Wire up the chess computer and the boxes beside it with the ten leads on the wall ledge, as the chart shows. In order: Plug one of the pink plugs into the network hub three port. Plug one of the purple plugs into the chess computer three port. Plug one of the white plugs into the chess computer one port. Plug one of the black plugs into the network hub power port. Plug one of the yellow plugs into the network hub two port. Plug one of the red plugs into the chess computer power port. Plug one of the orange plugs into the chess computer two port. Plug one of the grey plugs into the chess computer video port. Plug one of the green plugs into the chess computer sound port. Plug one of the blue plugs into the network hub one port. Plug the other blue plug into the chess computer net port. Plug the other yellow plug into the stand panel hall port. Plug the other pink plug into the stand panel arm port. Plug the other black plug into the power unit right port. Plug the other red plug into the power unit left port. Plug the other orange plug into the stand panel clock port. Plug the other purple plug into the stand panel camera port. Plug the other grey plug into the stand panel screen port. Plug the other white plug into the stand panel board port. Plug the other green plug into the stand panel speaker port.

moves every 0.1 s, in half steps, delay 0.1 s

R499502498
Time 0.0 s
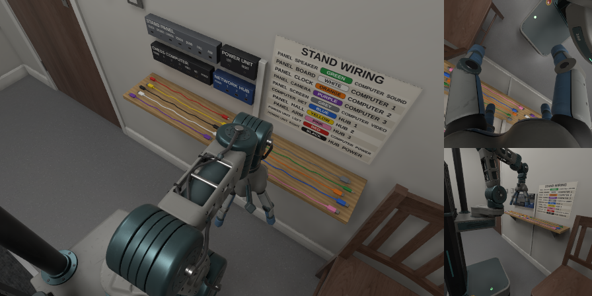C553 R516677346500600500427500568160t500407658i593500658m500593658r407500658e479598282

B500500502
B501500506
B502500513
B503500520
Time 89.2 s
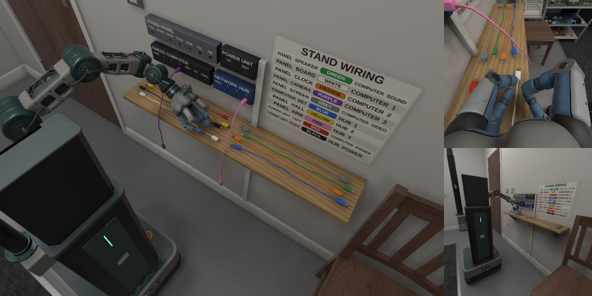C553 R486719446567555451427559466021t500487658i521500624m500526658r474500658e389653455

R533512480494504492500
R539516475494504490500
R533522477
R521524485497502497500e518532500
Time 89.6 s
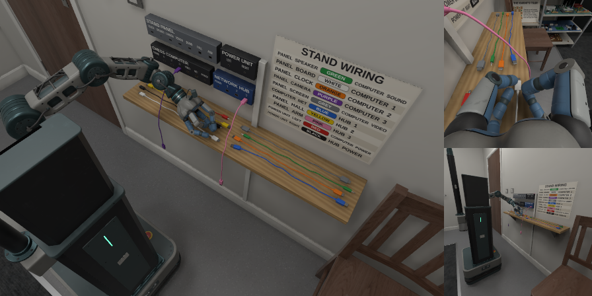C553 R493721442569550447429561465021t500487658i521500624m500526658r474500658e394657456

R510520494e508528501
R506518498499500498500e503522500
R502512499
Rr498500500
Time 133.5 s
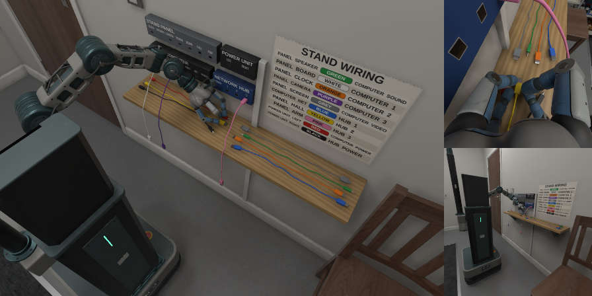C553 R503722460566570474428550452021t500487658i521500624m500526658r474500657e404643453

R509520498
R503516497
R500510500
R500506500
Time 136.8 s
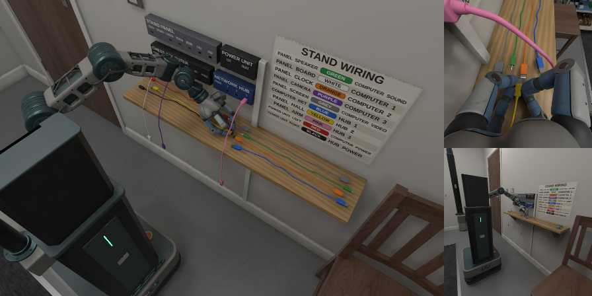C553 R510725447563570467423550461016t500487658i521500624m500522660r479500660e412646449

hold
Rm500503500r497500500
Rm500505500r495500500
Rm500507500r493500500
Rm500507501r493500501
Rr493500502
Rm500505503r495500503
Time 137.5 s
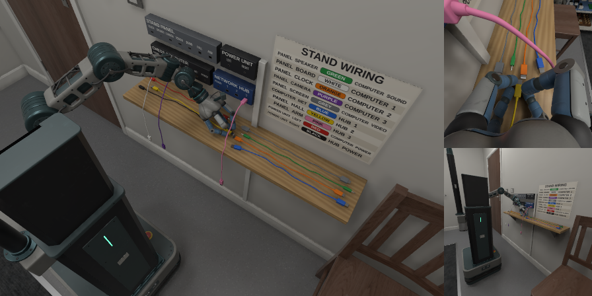C553 R510724447563570467423551461020t500487658i521500624m500525659r475500660e412646449

Rm500501502r499500502
Rm500498501r502500501
Rm500497501r502500501
Rr502500501
hold
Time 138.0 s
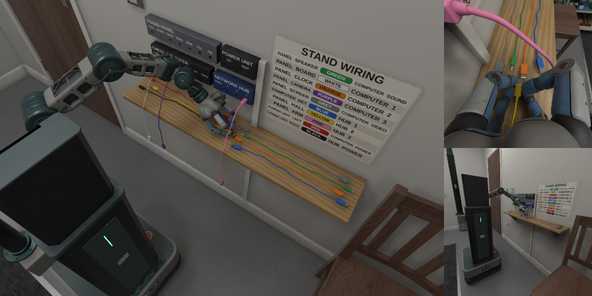C553 R510724447563570467423550461017t500487658i521500624m500523661r478500661e411646449

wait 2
Rm500504499r495500499
Rm500506499r494500500
Rr494500499
Rm500506500r494500500
Rm500505501
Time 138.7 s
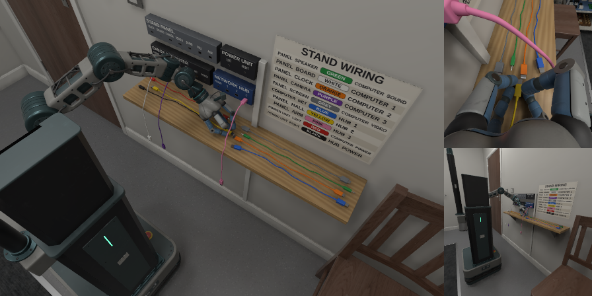C553 R510724447563570467423550461019t500487658i521500624m500524659r476500660e412646449

Rm500504502r495500502
R498498501
R497494503
R491484508
R485476513m500496500r506500500
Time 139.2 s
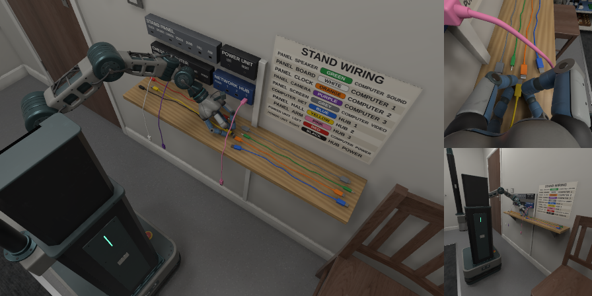C553 R510724447563570467423550461022t500487658i521500624m500528661r472500661e411645449

R472474526499494498500m500496499r505500499
R461478541498488494500m500498498r502500498
R452484555495480488500m500502499r496500499
R448496562494474484500m500503499r496500499
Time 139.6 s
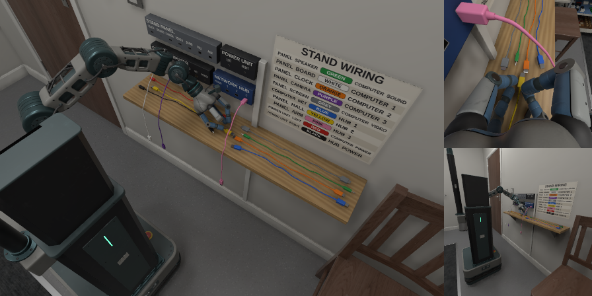C553 R504718454567568470427552455019t500486658i521500624m500525659r476500660e402641451

R449502561493470482500m500501498r498500498
R457504554494472484500r500500498
R470504538497480487500
R481502524498486491500
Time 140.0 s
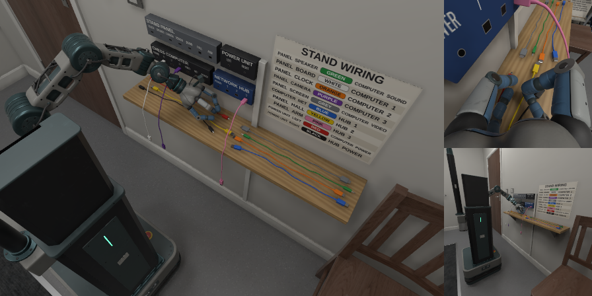C553 R494718467579558483445558440021t500487658i521500624m500526658r473500658e391640453

R491502511
hold
hold
hold
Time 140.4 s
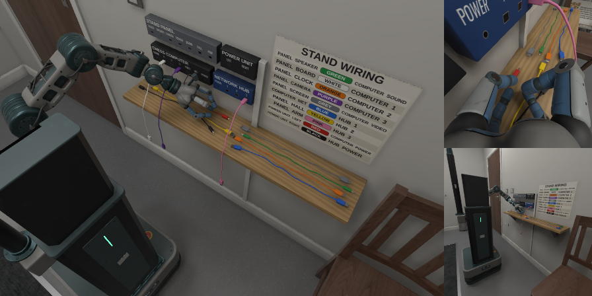C553 R492719469582556486449558437021t500487658i521500624m500526657r474500658e390640454

hold
R510500499500498497500
R523502499501498494500
R539506496498498491500
R549508496498496488500
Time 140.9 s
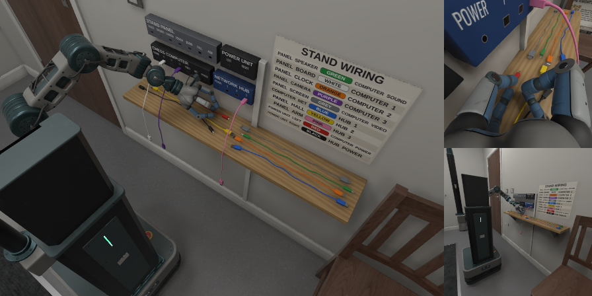C553 R496719469583554486451560436021t500487658i521500624m500526657r474500658e392641454

R550512495499496490500
R544514497501498494500
R531518500501502502500
R517518499502504509500
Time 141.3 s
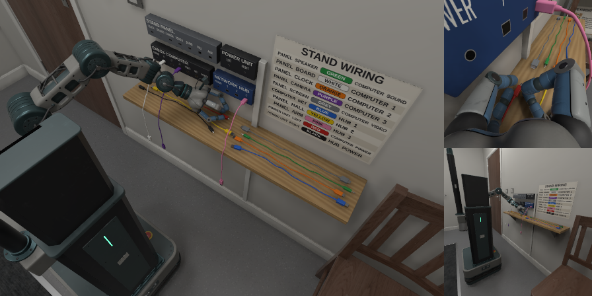C553 R507722468586550487454561436021t500487658i521500624m500526657r474500658e400648454

R507516499502502509500
R503514500501502507500
R501510502
R500508500
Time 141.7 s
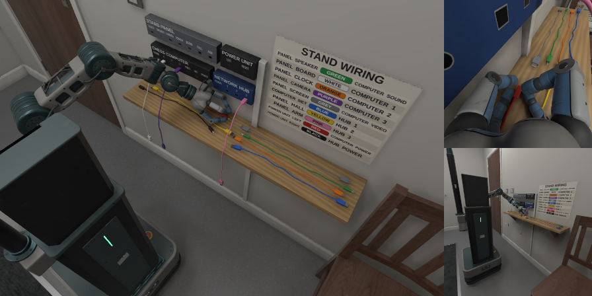C553 R508725468583554486450560437020t500487658i521500624m500525657r475500657e402649455

Rm500503501r498500501
Rm500504502r496500502
Rm500506503r494500502
Rm500508503r493500503
Rm500494501r506500501
Rm500487494r508500499
Rr507500499
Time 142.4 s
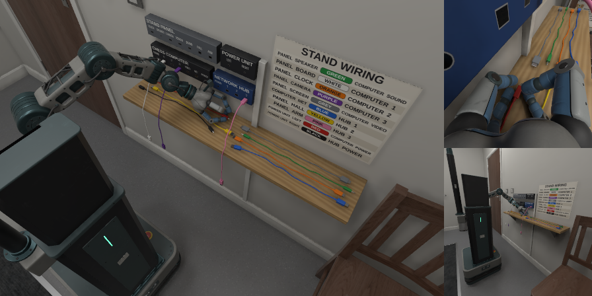C553 R508725468583554486450560437019t500487658i521500624m500524658r476500658e402649455

Rm500492495r500500501
Rm500495498r498501501
Rm500497499r499501500
Rr500501500
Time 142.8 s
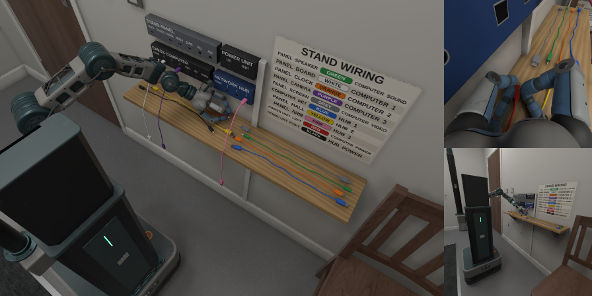C553 R508725468583554486450560437012t500487658i521500624m500518655r479500658e402649454

Rm500497499r500501500
Rr499501501
Rm500497499r499501501
Rm500496498r499501501
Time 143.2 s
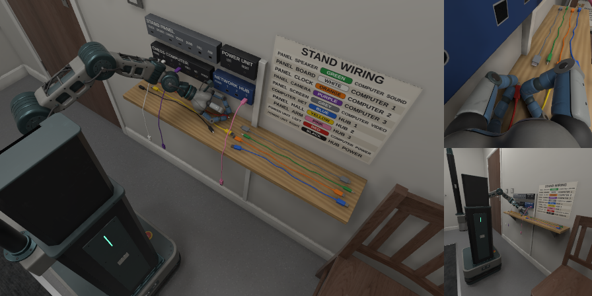C553 R508725468583554486450560437013t500487658i521500624m500518655r479500658e402649454

Rm500495498r498501501
Rr498501501
Rr498501501
Rr498501501
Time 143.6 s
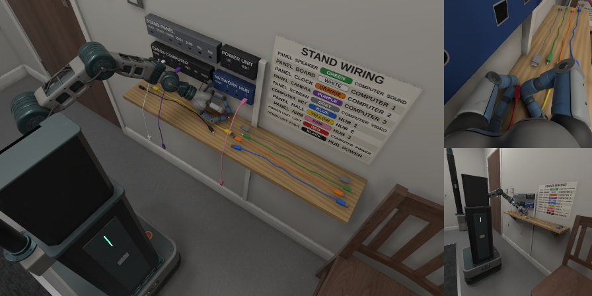C553 R508725468583554486450560437012t500487658i521500624m500517655r479500658e402649454

R502500499r498501501
R500494497r498501501
R499486490r498501500
R496480480m500497499r501501499
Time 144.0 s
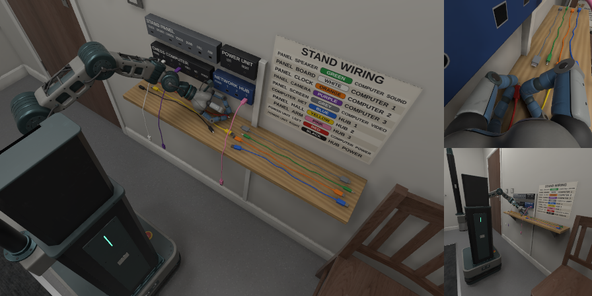C553 R508725468583554486450560437011t500487658i521500624m500517655r477500659e402649454

R497478474m500499500r503501499
R496482477r504500500
R498488486
R498496494
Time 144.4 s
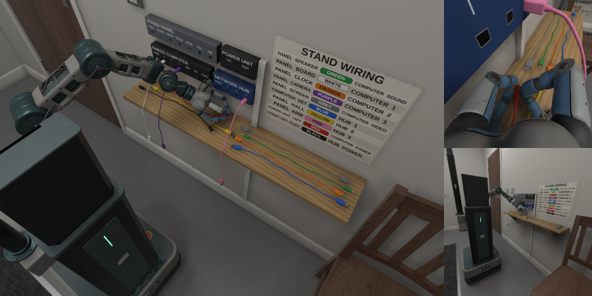C553 R507720463583554486450560437011t500487658i521500624m500516655r477500659e400644451

hold
R500500500
hold
R501498494500504500500
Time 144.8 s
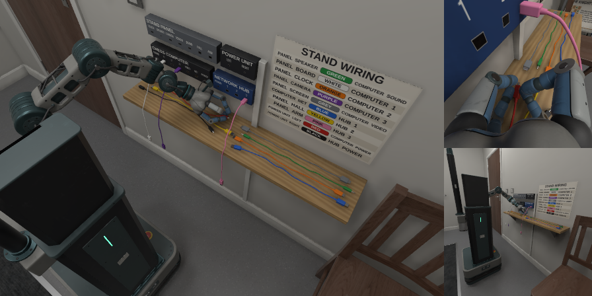C553 R507720463583554486450559437011t500487658i521500624m500516655r477500660e400644451

R504498486500512500500
R508500472500524500500
R514500454500536500500
R515500446500544500500
